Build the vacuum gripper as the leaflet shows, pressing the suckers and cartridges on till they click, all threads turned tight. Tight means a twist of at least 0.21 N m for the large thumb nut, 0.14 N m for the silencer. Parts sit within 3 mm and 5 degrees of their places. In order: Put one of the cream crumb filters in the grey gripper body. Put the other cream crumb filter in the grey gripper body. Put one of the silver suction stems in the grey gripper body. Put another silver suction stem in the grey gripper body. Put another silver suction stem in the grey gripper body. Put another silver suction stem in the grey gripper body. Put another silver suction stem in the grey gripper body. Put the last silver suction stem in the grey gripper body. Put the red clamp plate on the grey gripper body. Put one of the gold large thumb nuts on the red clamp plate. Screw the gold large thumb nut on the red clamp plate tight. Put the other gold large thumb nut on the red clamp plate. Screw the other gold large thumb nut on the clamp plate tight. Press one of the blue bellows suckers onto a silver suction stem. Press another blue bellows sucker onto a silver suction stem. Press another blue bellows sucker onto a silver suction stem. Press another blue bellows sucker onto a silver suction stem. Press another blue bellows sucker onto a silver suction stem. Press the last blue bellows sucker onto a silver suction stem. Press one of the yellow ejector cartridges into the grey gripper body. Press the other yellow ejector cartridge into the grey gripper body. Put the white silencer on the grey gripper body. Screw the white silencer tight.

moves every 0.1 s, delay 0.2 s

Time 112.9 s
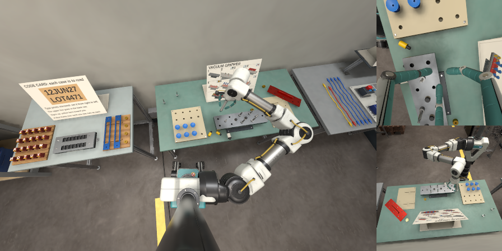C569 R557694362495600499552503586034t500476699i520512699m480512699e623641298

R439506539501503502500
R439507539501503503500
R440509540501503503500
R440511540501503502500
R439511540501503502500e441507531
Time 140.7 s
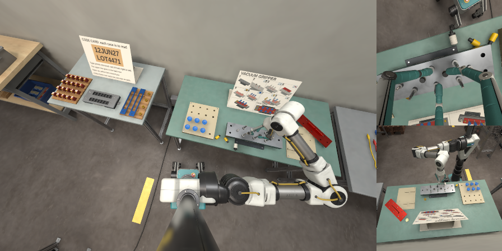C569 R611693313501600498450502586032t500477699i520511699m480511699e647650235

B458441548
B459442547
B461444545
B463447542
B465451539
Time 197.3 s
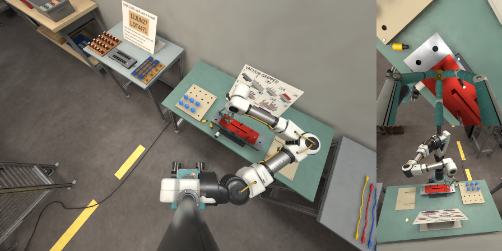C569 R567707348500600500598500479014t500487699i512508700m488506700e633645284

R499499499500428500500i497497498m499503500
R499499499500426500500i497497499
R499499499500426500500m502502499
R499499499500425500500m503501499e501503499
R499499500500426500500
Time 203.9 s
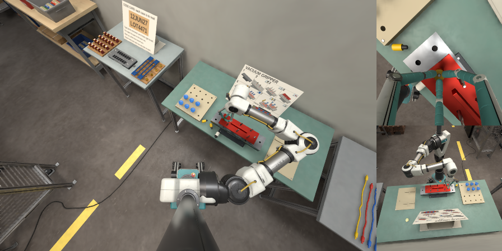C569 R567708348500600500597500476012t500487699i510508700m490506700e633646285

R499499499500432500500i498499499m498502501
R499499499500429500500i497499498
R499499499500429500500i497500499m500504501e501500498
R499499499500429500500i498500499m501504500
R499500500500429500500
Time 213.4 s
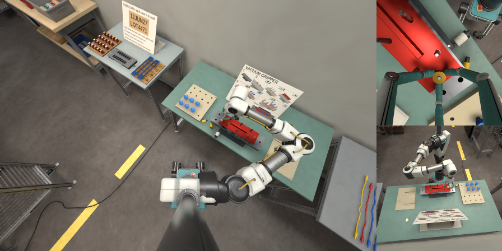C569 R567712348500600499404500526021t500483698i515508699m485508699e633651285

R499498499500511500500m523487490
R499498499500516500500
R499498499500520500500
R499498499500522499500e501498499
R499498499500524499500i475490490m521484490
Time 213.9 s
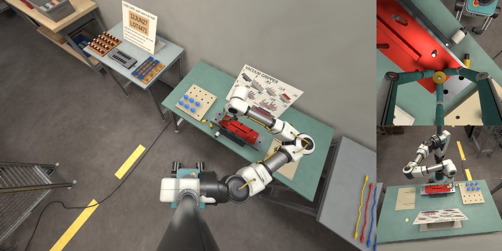C569 R567712348499600500408500539021t500483698i516507699m486510699e633651285

R499498499500524500500
R499498499500525500500i474491490m519483491
R499498498500525500500
R499498499500523500500
R499498499500521500500
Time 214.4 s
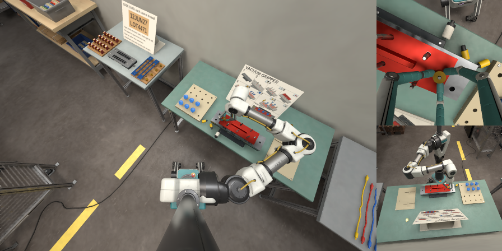C569 R567711347500600500425500566021t500483698i516507699m487510699e633650284

R499498499500517500500i474492490m519482491
R499498499500513500500
hold
hold
Ri473493490m518481491
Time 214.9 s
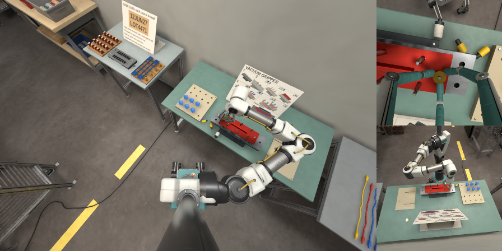C569 R567711347500600500444500583021t500483698i516507699m487510699e633650284

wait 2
Rt500508498i486497496m509490496
Rt500501500i500499500m501500500
Rt500499500i501500500m499501500
Rt500498500i501501500m498501500
Rt500498500i501502500
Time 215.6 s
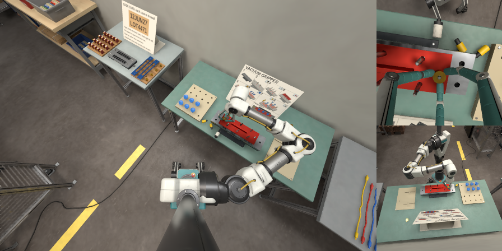C569 R567711347499600500445500584023t500482699i517507699m486510699e633650284

Rt500498500i501502500m498500500
Rt500497500i502502500m498501500
Ri502502500m496501500
Rt500498500i501502500m496501500
Rt500498501i501502500
R498499499500490500500m498500500
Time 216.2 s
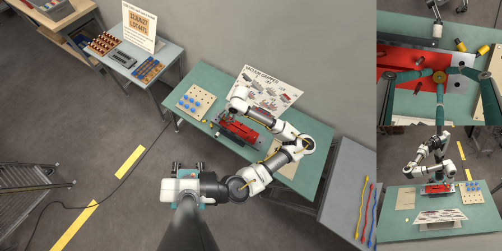C569 R567711347500600500446500584032t500477699i521510700m482512699e633650285

R498499499501470500500i500501500e501499498
R499499499501452500500
R499499499501440500500
R499499498500447499500
R499499498500465499500
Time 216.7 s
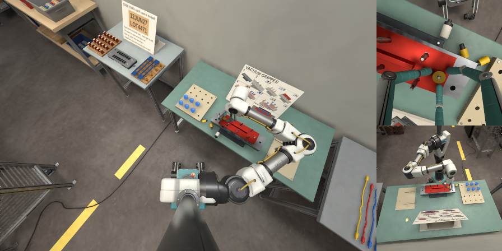C569 R567711347499600500421499562036t500476700i521512700m479512699e633650284

hold
R499498499
Rt500505500i495498500m504498500
hold
R499499499500500500500t500506500i495497500m504498500
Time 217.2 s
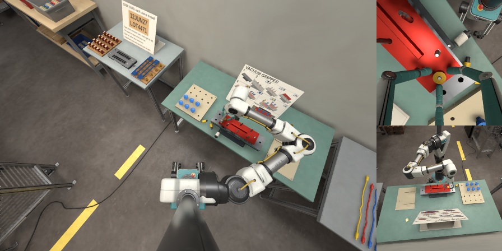C569 R567711347500600500404500527035t500476700i521512700m479512699e633651284

R499499499t500504500i497498500m504498500
Rt500504499i495497499m504498499
Rt500508497i489493496m510494497
Rt500513495i483490493m515491494
hold
R499498499500502500500i483490493m516491494
R499498499500504500500
R499498499500508500500
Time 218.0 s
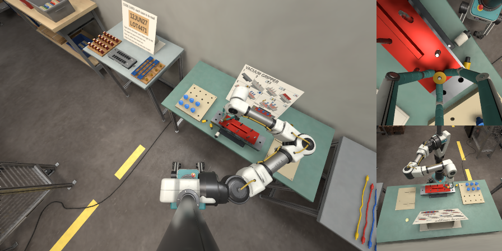C569 R567711347500600500404500527022t500484699i515509699m485509699e633651284

R499498499500513500500
R499498499500518500500e501498498
R498498499500522500500
R498498499500523500500t500513496i480491493m515488494
R498498499500524500500t500515495i477491491m516485492
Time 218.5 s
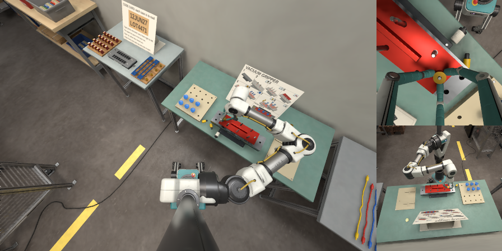C569 R567711347500600500409500541022t500484699i516508699m486511699e633650284

R498498499500524500500t500517494i473492490m517483491
R498498499500525500500m517481491
R498498499500524500500i471494490
R499498500500523500500i473496490m516478491
R500498500500520500500i473498491m516477491
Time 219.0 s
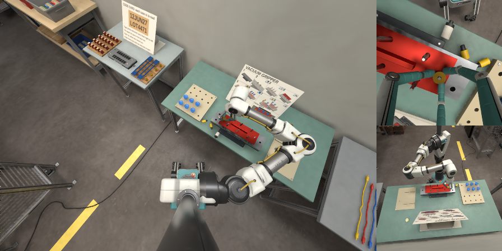C569 R567711347500600500427500569021t500483699i516504699m488513699e633650284

R500498500501516500500i473500491m514475491
R500498500501511499500i472502491m514474491
Rm513473490
Ri471503490m513471490
R500498500500501500500i471504491m512471490
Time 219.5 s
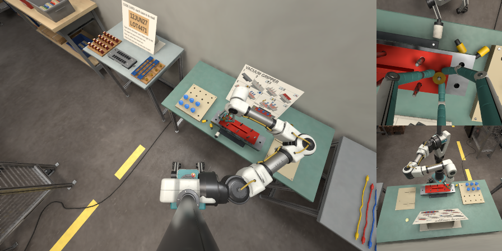C569 R567711347500600500445500583021t500484699i516503699m488514699e633650284

hold
Rt501517494i471505491m513471490
Rt501513496i481497494m514484493
Rt500504499i493501498m504492498
Rt500499500i501500500m499500500
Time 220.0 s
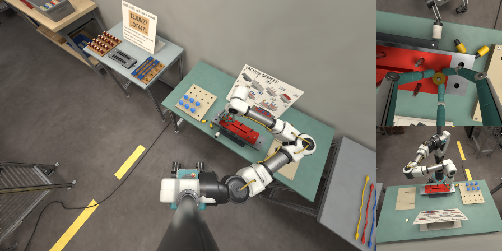C569 R567711347500600500445500584021t500483699i515505699m487513699e633650284

Rt500499500i501501500m498500500
Rt500498500i501501500m498500500
Rt500498500i500502500m498501500
Rt500496500i502503500m496502500
Rt500497500m498501500
Ri501502499
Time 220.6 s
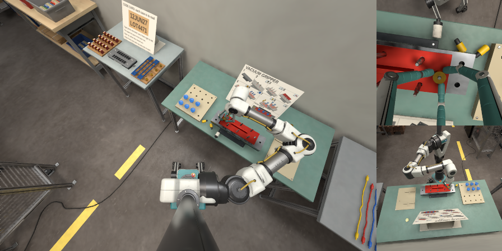C569 R567711347500600500446500584027t500480699i519505699m485514699e633650284

Ri502503500m499499500
R499499499500497500500t500499500i501503500m498498500e501498498
R499499499500480500500i501504500m497497500e501498498
R499499499500460500500t500499500i500503500
R499498499500444500500
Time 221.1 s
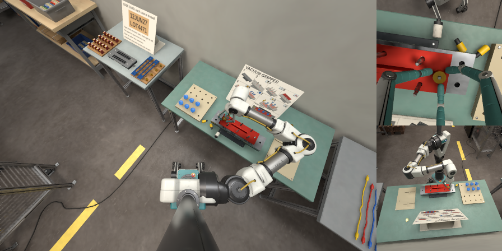C569 R567711347500600500445500583034t500477699i521509699m481514699e633650284

R499498499500441500500i500501501
R498498499500456500500
R498499499500475500500t500499500
Rm499500501
Rt500502501i497499500m501499501
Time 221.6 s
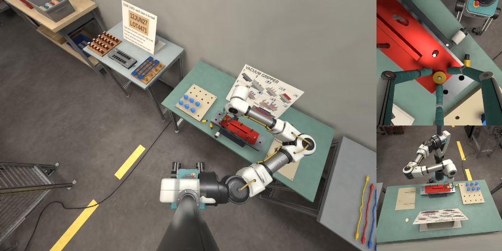C569 R567711347500600499405500532035t500476699i522512700m480512699e633650284

Rt500504501i495497500m503497501
Rt500504500i495497500m505497500
Rt500506500i495497500m505497500
Rt500505498i495497498m505497498
Rt500510497i488493496m512493496
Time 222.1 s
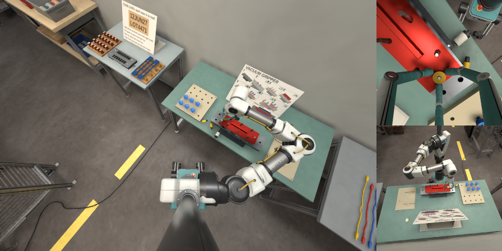C569 R567711347500600500404500527027t500480700i517510700m483510700e633651285

Rt500515495i481489492m519489492
Rt500517494i479488491m522488491
Ri478488491
R499498499501502500500i479487491m522489491
R498498500501506500500
R497498500500511500500e501497498
R496498500500515500500t500517494i478486490m523488490
R496498501500519500500i477486490m523487490
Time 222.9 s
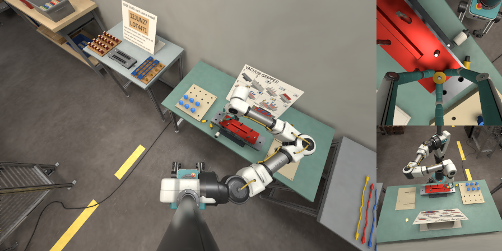C569 R567711347500600500405500530022t500483698i515509699m485509699e633651284

R497498500500522500500t500518494i476488490
R497498500500524500500i475490490m521487491
R497498500500525500500m519486491
R497498500500525500500i473493490m518484492
R497498500500525500500
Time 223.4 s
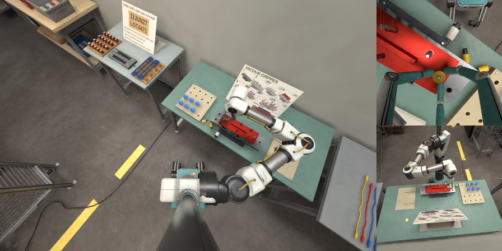C569 R567712348500600500417500556021t500482699i517505699m488510698e632650285

R497498500500523500500i472496491m515482492
R497498500500521500500i471498491m514480492
R497498500500517500500i470500490m512478492
R498498502501514500500i472502491m513476491
R499498502i474504492m514475491
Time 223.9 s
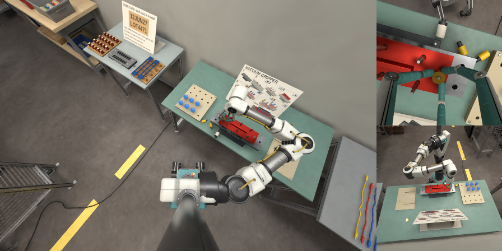C569 R566712348500600499438500579021t500482699i516501698m489513699e632651286

Ri474505492m513474491
Ri473506492m512473491
Ri473506492m512471490
hold
hold
Rt500511497i489499497m508489496
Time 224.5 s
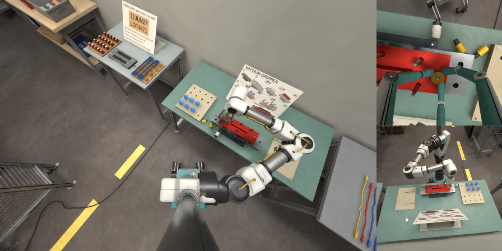C569 R566712348500600500445500584020t500481699i514502698m488512699e632651286

Rt500502499i515489503m500503500
Rt500501499i519490504m499504500
Rt500501499i516491503m498503500
Rt500501499i508494500m497502500
Rt500499500i504498500m497502501
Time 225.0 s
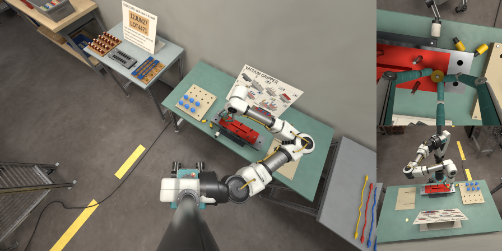C569 R567712349500600500446500584022t500477699i508511698m488511699e632651286

Rt500498500i504499499m497502500
Rt500498500i503499500
R500498498i501500500
R501498497t500501500i502504501m497500500
R501498496500489500500i501506501m496499501
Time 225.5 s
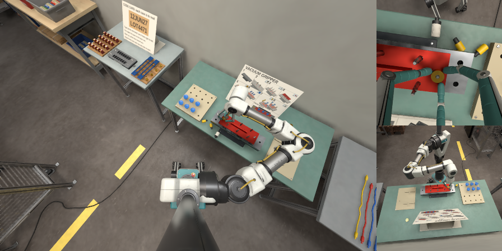C569 R567712348500600500446500584031t500476699i519505698m484514699e633651285

R500499497500470500500t500501501e502499497
R499499498500451500500i501503501m498499501
R499499499500440500500t500499500i501502500m499499500
R499499499500447499500m499499500
R499498499500465499500i500501500
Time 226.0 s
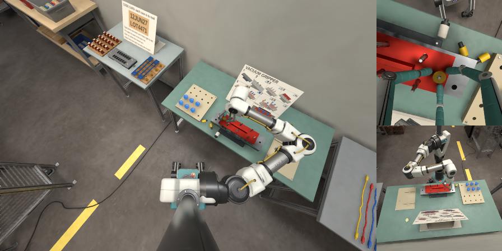C569 R567711347499600500427500568034t500476700i521511699m480513700e633650284

hold
R499499499
Rt500504500i496498500m505497500
hold
Rt500504500i496498500
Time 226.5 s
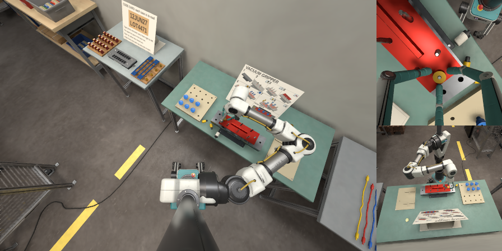C569 R567711347500600500404500526036t500475699i521512700m479512700e633650285

Rt500504500i496498500m503498500
Rt500504501i496498500m501499500
Rt500501500i497498499m504498499
Rt500507497i488493495m513493495
Rt500514494i480488491m522488491
R499499499500502500500t500517494i477487490m524486490
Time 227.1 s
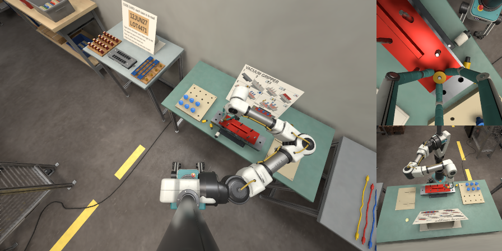C569 R567711347500600500404500526024t500482699i517510700m484509700e633650284

R498498499500504500500t500516494i477487490m524487490
R497498499500509500500i476487490
R496498500500513500500
R496498500500518500500i477487491e500496499
R497498501501521500500
R497498500501523500500
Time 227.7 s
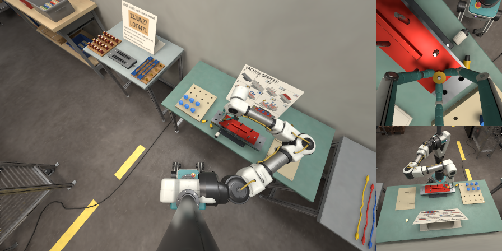C569 R567711347500600500406500534022t500482698i515508699m485508699e632650285

R497498500500524500500i475492491m520486491
R497498500500525500500
R497498500500525500500t500517494i473495491m518483491
R497498500500524500500
R497498500500523500500i472498490m515480491
